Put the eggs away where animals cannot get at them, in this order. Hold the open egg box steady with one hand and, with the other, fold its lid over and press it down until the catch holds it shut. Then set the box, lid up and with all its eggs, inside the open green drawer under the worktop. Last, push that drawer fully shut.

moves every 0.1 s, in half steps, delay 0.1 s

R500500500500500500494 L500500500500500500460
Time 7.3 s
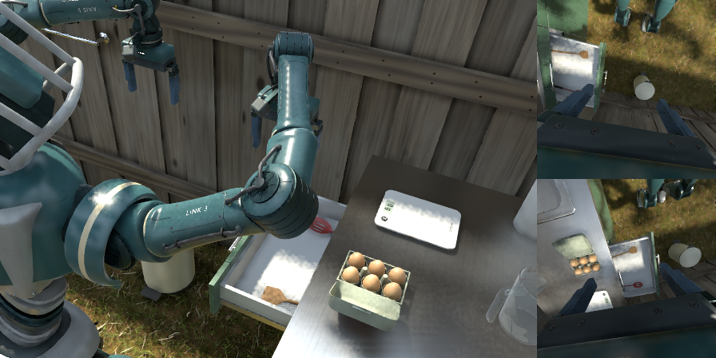C539 R519635434500600499410500543110e513603363 L443635488501600500410501543110e369593486

R507500507509504503500 L494502509493492497460
R519498516523510508500 L483502524482482495460
R532496529540518516500 L469504543468468493460
R546494541556526522500 L458506558455456487460
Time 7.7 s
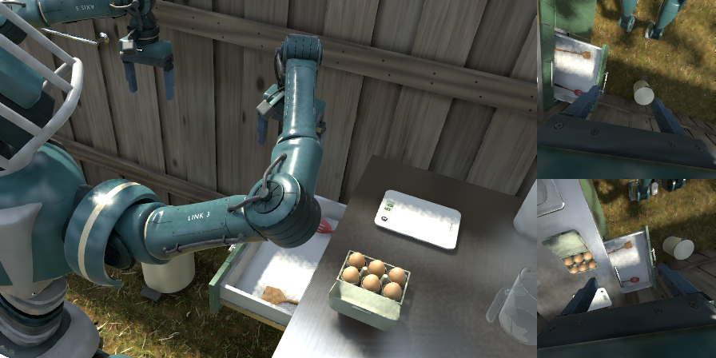C539 R523635437494598516414487549104e515610360 L439635493505599487405508529081e364596490

R552492547565530523500 L455506568448450485460
R553488546568530524500 L452504572448448485460
R554486543569530525500 L454502573448446488460e433548534
R554482543569530525500 L455502575447446486460e436548527
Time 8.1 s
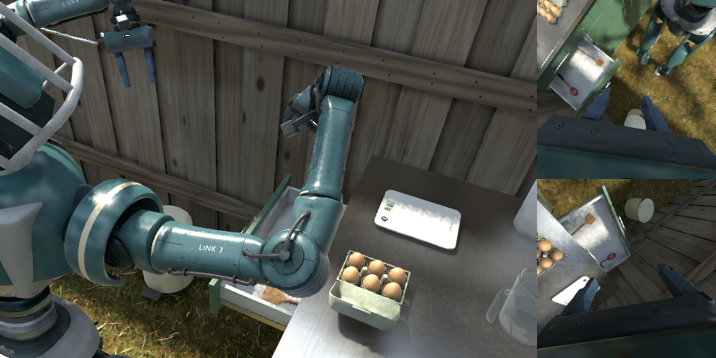C539 R535633447487576564432446550104e521633354 L429636508527586456404522484045e349607500

R550480541569528525500 L457500576448448485460
R548478537568528528500 L454500578448448485464
R546474534568524531500 L455500580448448485500
R542472529566520532500e482608523 L456500581448448488500
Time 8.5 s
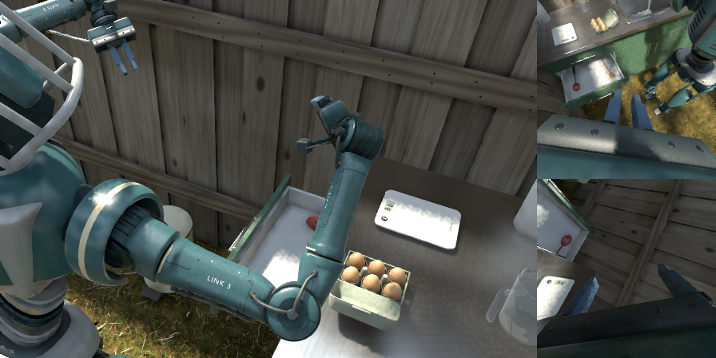C539 R545628455491532594456414525104e521662357 L419636526556560443422517440009e336619505

R539470524567518534500e476600529 L461500573453454489500
R535472519568514538500e471600539 L468500559464462491500
R530472516569510540500 L478498539475474493500
R527476511567508541500 L489498522487486495500
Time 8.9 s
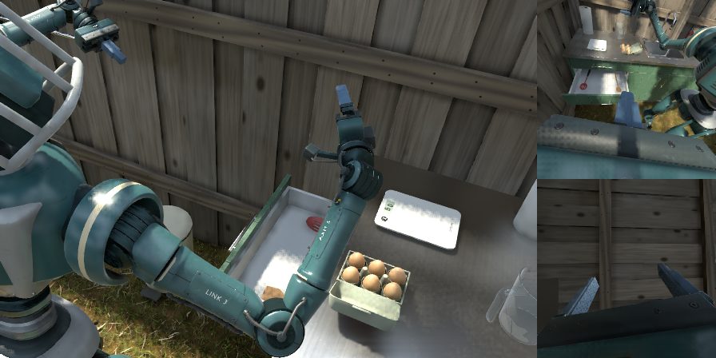C539 R553622460501480598483403481104e515683365 L412636539576539448443501418000e329626506

R522482504566508542500 L497500509
R519490499564510543500
R516500491562514544500 L500500500500500500500
R514512485560518548500
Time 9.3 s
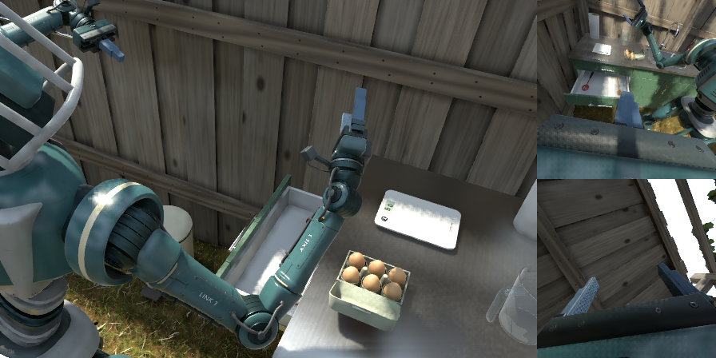C539 R557620460522440577508422438104e502702382 L411636540577537449445500417000e328627506

R512528479555524552500
R511542473549530554500
R509558467545534554500e450532501
R507570461540538555500e432534535
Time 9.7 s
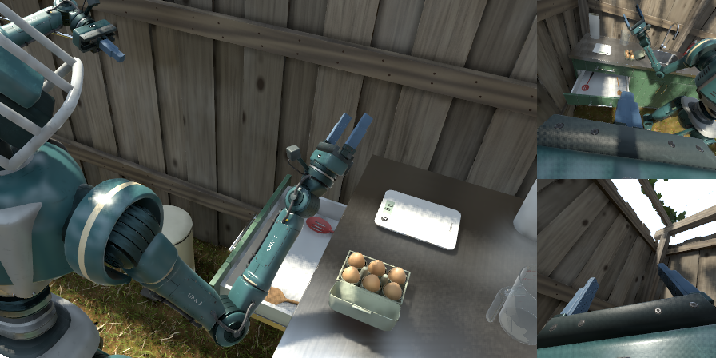C539 R559628455560433543515457411104e489712387 L411636540577537449445500417000e328627506

R504584461535540558500e415534564
R499590457532542560500e408526581
R497596453529544560500e406512589
R496602452528544561500
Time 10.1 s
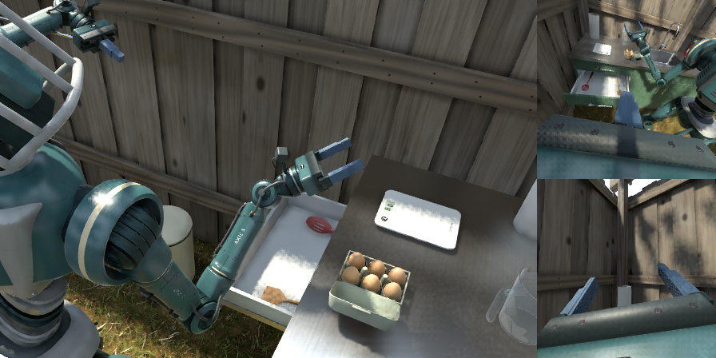C539 R559647445592461504498484401104e469717402 L411636540577537449445500417000e328627506

R490608451528544561500
R486614449529544560500
R485604454525540553500
R485586464521532544500e486482539
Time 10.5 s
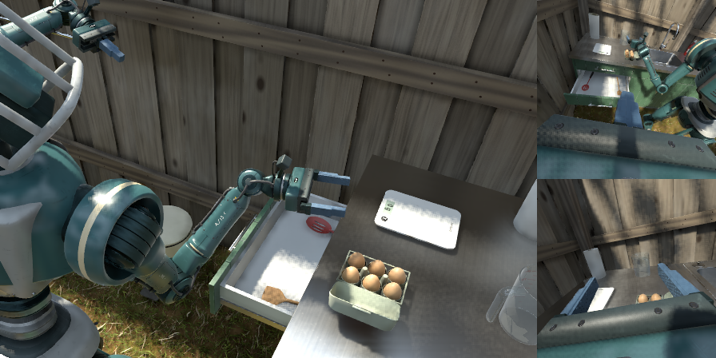C539 R556670434595505470471498404104e455714418 L411636540577537449445500417000e328627506

R490562475517522532500e504492517
R493540483511514519500e505494511
R496520491505508511500
hold
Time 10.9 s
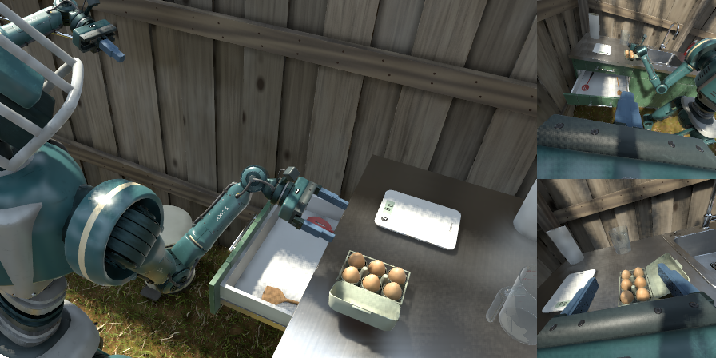C539 R554680430589524461459500409104e455712421 L411636540577537449445500417000e328627506

R500502500
hold
hold
R500502500 L500504500
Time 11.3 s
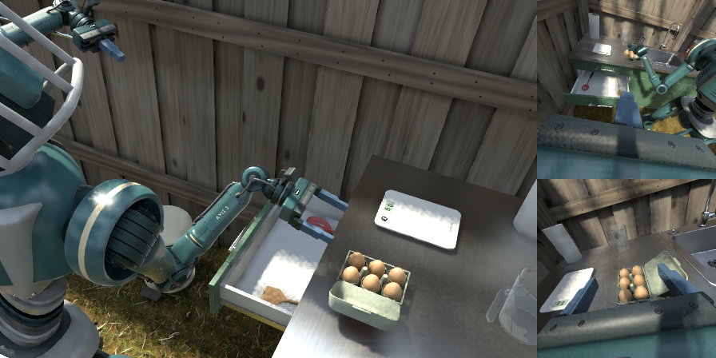C539 R554680430589524460459500409104e455712421 L411636540577537449445500417000e328627506

R500512500e503512501 L500514500e500510500
R500528500e504528502 L500528500e500524500
R501540502e501540502 L500540500e500538500
R501548502e499544498 L500550500e498546501
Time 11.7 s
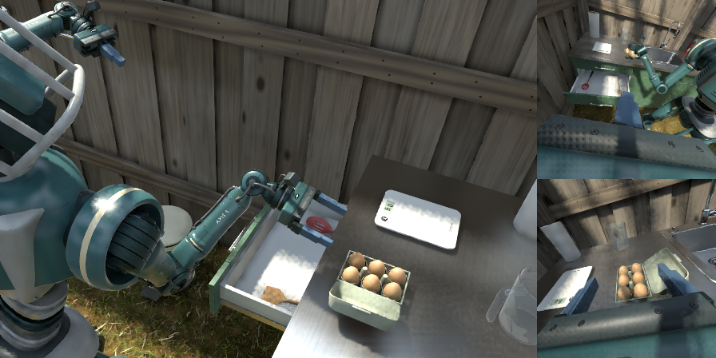C539 R554686431589524460459500409104e455718421 L411642540577537449445500417000e328632506

R500552500e498544497 L500552500e498548501
R500550500e498544497 L500548500e498546501
R500544500e500542500 L500544500e500542500
R500540500e501542502 L500542500e500542500
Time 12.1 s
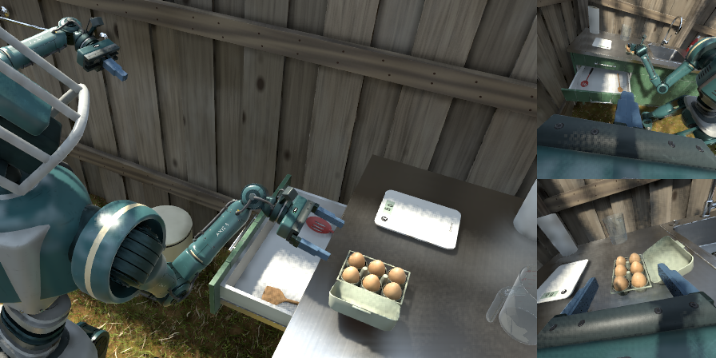C539 R554697431589524460459500409104e455727420 L411652540577537449445500417000e328642506

R500538500e501542502 L500538500e500542500
R500542500e501540502 L500540500e500542500
R502544499e500542500 L500544500e500542500
R500542500e502542499 L500544500e500542500
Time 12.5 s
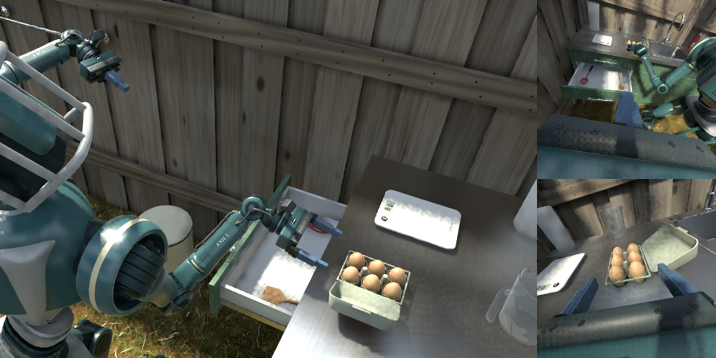C539 R554706431589524460459500409104e455737420 L411662540577537449445500417000e328651506

R500540500e503540501 L500540500e500540500
R499538498e501540502 L500538500e500540500
R499534498e503538505 L500532500e502538499
R500522500e506530508 L500522500e504528499
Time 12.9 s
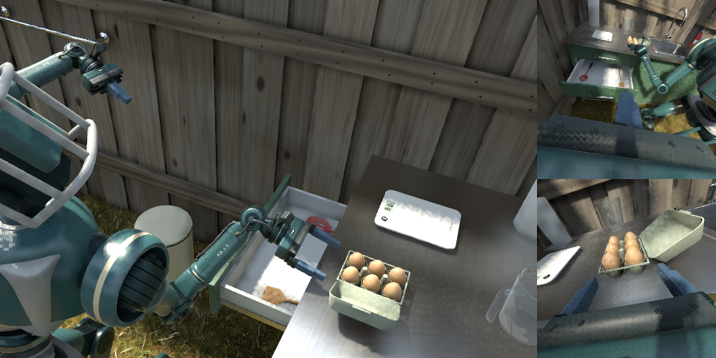C539 R554714430589524460459500409104e455746420 L411670540577537449445500417000e328660506

Le503512501
hold
hold
hold
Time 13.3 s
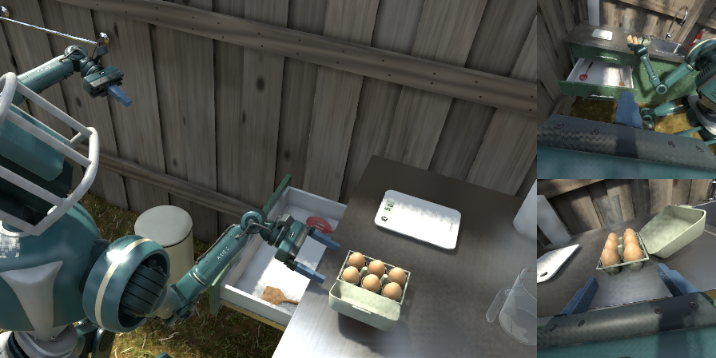C539 R554715430589524460459500409104e455747421 L411671540577537449445500417000e328661506

hold
R507508500500502500500
R518514497
R528516495500504500500
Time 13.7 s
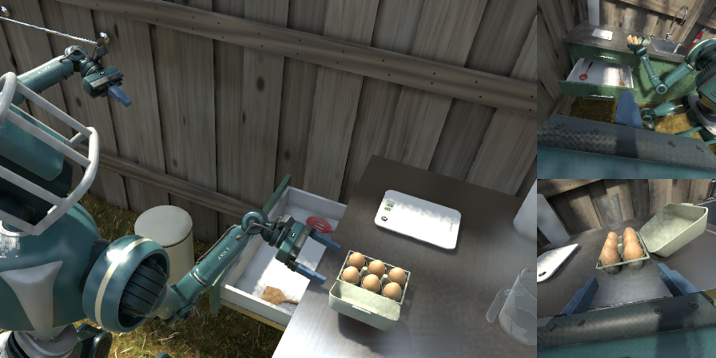C539 R556716430588524460458500409104e456747421 L411671540577537449445500417000e328661506

R531516493
R530510491
R528506488
R526504489
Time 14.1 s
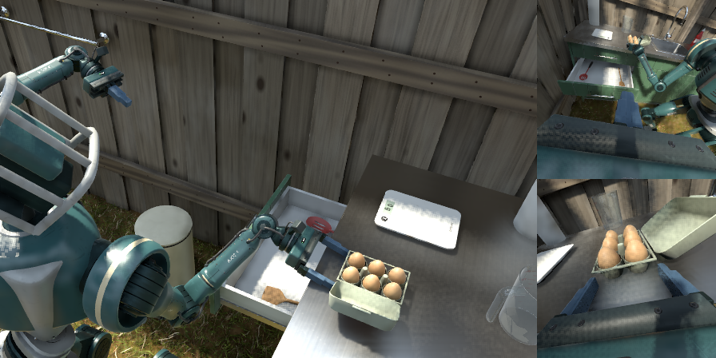C539 R562719428588524458457500410104e461747420 L411671540577537449445500417000e328661506

R524502488
R518502490
R511502495
R506502498
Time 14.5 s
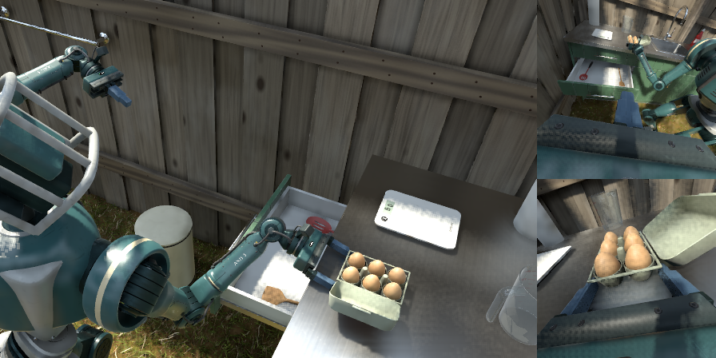C539 R566719426588524458457500410104e463747419 L411671540577537449445500417000e328661506

hold
hold
R502502499501500502482
hold
hold
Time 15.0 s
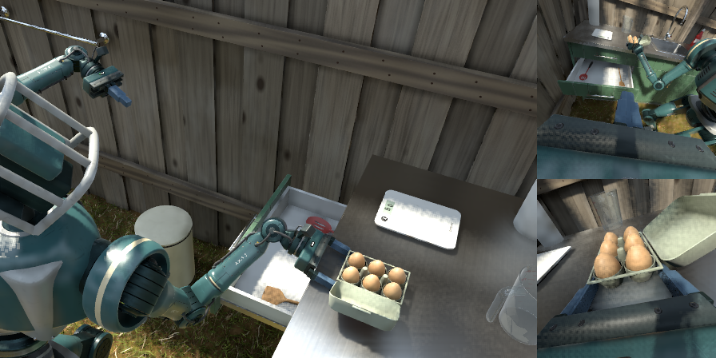C539 R567719426587525458457500410099e464747420 L411671540577537449445500417000e328661506

hold
hold
hold
R491502504
R480502509
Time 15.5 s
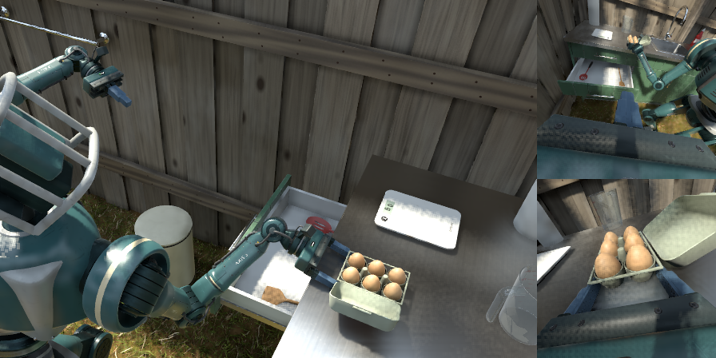C539 R566719426587524458457500410096e463747420 L411671540577537449445500417000e328661506

R467502516
R460502520
R457502522
R457502522
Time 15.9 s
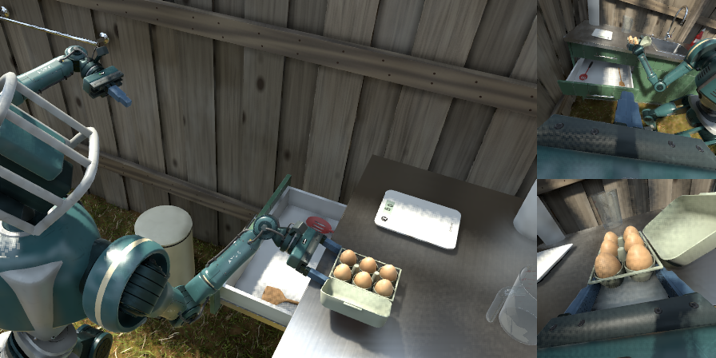C539 R559719430587525458457500410096e458747420 L411671540577537449445500417000e328661506

R464502518e479504498
R471500515e491504494
R482500510e500506490
R491500504502500499510e506504491
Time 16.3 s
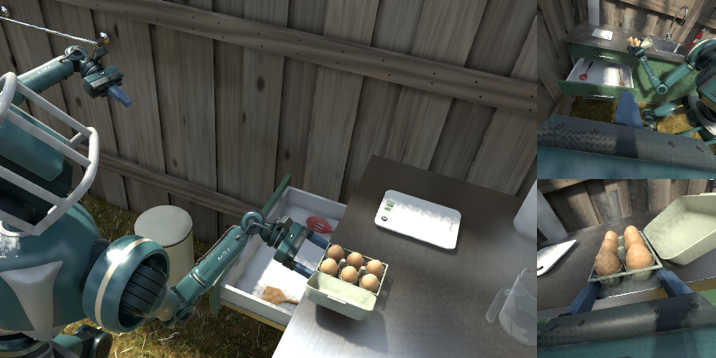C539 R552719433588524458457499410094e455748419 L411671540577537449445500417000e328661506

R497502502502500499510e505504494
hold
R499502498
hold
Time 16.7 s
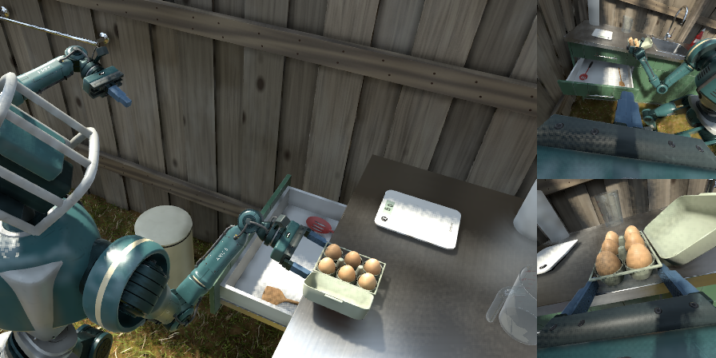C539 R552719434588524459458500409103e456749418 L411671540577537449445500417000e328661506

hold
R502500496498502494500
R504498495495502486500
R508496494490502478500
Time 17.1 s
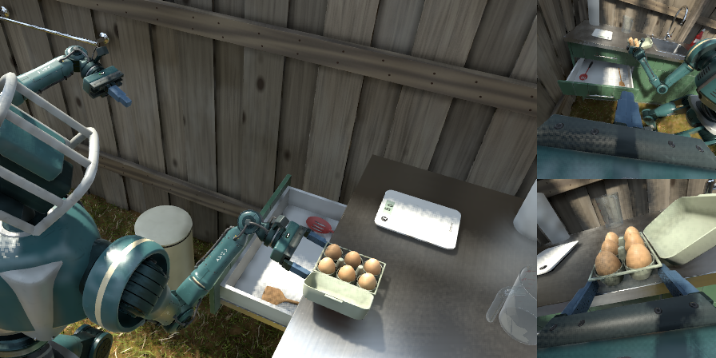C539 R552719433589519458457500410104e456750416 L411671540577537449445500417000e328661506

R514492495486500473500
R517494493490500478500
R522496490494500485500
R527498486
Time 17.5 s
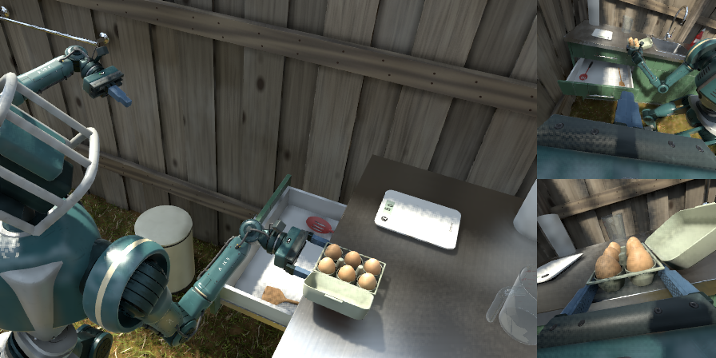C539 R556718432590501457457500410104e459752409 L411671540577537449445500417000e328661506

R531498486
R531498486
R530500487
R522500490
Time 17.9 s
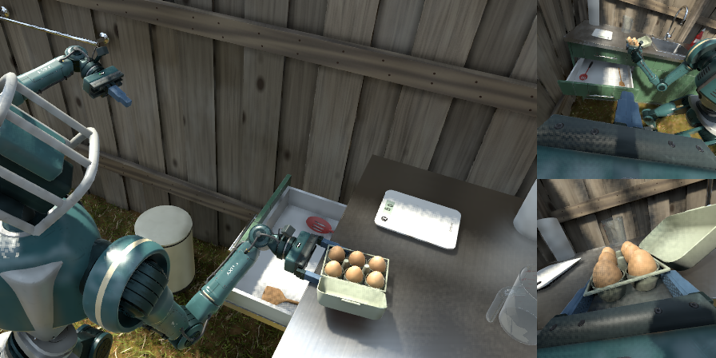C539 R562718428590500457457500410104e464752408 L411671540577537449445500417000e328661506

R513500494
R505500497
hold
R500500500499500498481
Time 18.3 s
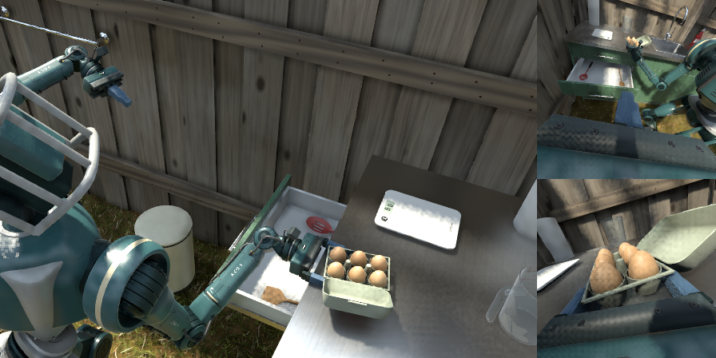C539 R564718428590501457457500410104e465752408 L411671540577537449445500417000e328661506

hold
hold
hold
hold
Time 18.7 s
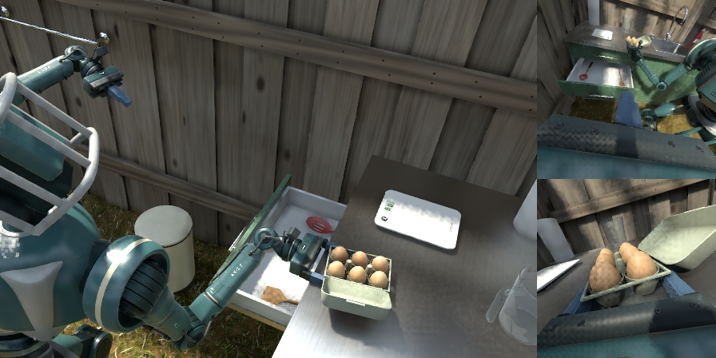C539 R564718428590500457457500410097e465752407 L411671540577537449445500417000e328661506

hold
R494500502500504500500
R486500505500510500500
R477502509501516502500
R472502509500518500500
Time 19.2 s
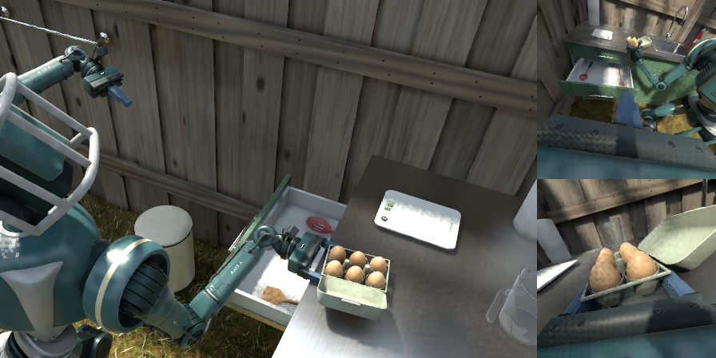C539 R561718428587500451451500413097e464751411 L411671540577537449445500417000e328661506

R474502508500516500500
R478500508500512500500
R486500505500508500500
R492500503500504500510
